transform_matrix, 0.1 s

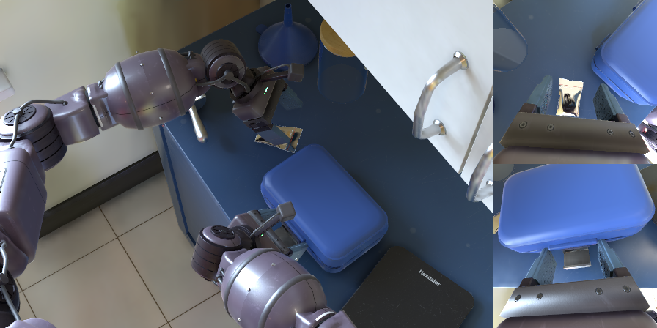R 611 195 47, 76 3 -65, 4 -100 -1, 71. L 743 371 68, 39 -51 -76, -80 -60 0, 70. Camera 273 -278 1352, 25 42 -87, 82 -57 -4
right matrix: 0.650 0.037 0.759 0.611 0.020 -0.999 0.032 0.195 0.760 -0.005 -0.650 0.047; gripper: 0.071
left matrix: 0.456 -0.800 0.390 0.743 -0.613 -0.599 -0.515 0.371 0.646 -0.004 -0.764 0.068; gripper: 0.070

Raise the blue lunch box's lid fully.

right matrix: 0.661 0.037 0.750 0.610 0.022 -0.999 0.030 0.195 0.750 -0.003 -0.661 0.067; gripper: 0.068
left matrix: 0.456 -0.800 0.389 0.743 -0.613 -0.599 -0.515 0.371 0.645 -0.004 -0.764 0.068
